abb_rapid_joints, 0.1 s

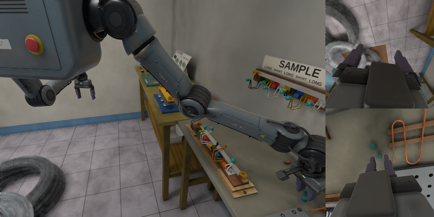R joints 4 37 113 50 13 -69 -56, -38 -869 866, 13 -29 -95, -92 -38 0, 26. L joints 14 -4 8 89 -24 -104 17, 505 238 911, 0 0 -100, 0 -100 0, 94. Torso joints 548. Base. Camera -493 -440 1387, 88 13 -46, 15 -99 0
T_ROB_R: MoveAbsJ [4.2,36.7,112.7,50.4,12.8,-69.4,-56.0], vmax, fine, tool0;
T_ROB_R: g_MoveTo 26.1;
T_ROB_L: MoveAbsJ [14.0,-4.0,7.6,89.3,-24.3,-103.8,17.3], vmax, fine, tool0;
T_ROB_L: g_MoveTo 94.0;
Set_torso [548.3];
Set_base [0.0,0.0,0.0];

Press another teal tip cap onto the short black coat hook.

T_ROB_R: MoveAbsJ [4.1,36.7,112.7,50.2,12.7,-68.9,-55.9], vmax, fine, tool0;
Set_base [0.0,0.1,0.0];
